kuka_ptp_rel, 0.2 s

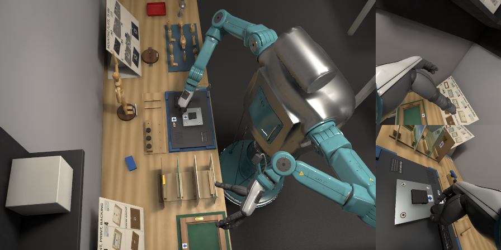R joints 11 67 -50 107 38 -25 19, 360 -309 54, 1 0 -100, 86 51 1, 16, tips 12 25 124, 19 68 125, 6 45 69. L joints -16 120 45 125 65 -72 156, 510 310 608, 79 -37 -49, -37 -92 11, 96, tips 15 12 123, 21 -106 124, 4 -106 125. Torso joints 391. Base. Camera 705 472 1591, -19 -40 -90, -92 38 3

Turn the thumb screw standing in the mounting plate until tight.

R: PTP_REL {A1 -0.06, A2 0.00, A3 0.05, A4 0.07, A5 -0.10, A6 -0.05, A7 0.08}
R: GRIP(5.8)
R: SET_thumb({thumb_x -7.4, thumb_y 6.7, thumb_z 0.2})
R: SET_index({index_x 7.2, index_y -6.2, index_z 0.1})
L: PTP_REL {A1 0.05, A2 -0.08, A3 -0.01, A4 0.03, A5 -0.01, A6 -0.02, A7 -0.04}
